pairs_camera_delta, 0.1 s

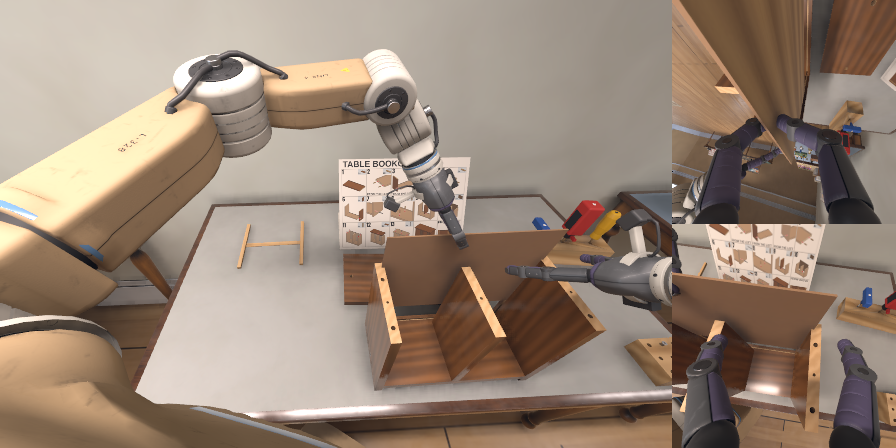R 380 71 462, -12 2 99, 99 -12 12, 126, tips 0 -75 146, 0 73 147. L 228 26 494, 54 75 39, 7 -50 86, 0, tips 0 -2 142, 0 -14 144. Base. Head 28 44. Camera 701, 0 -72 -70

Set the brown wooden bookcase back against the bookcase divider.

R: position x=+3 y=+3 z=-13 rotation rx=-0.1 ry=-0.1 rz=+0.0 thumb thumb_x=+0 thumb_y=+1 thumb_z=+0 index index_x=+0 index_y=+0 index_z=+0 | L: position x=+0 y=+22 z=+22 rotation rx=+0.0 ry=+0.0 rz=-0.1 thumb thumb_x=+0 thumb_y=-26 thumb_z=-20 index index_x=+0 index_y=+46 index_z=-39 | base forward=+0 left=+0 turn_left=+0.0
